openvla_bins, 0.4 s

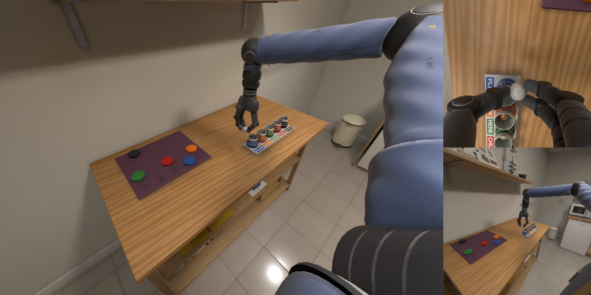R 125 -104 883, -1 76 65, -67 -49 56, 19, tips 0 -22 177, 15 20 178, -15 20 178. Base. Head -24 40. Camera 627, 0 -76 -64

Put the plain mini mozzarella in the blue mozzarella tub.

165 134 140 127 128 128 6 128 128 128 128 128 128 128 128 128 128 128 128 128 128
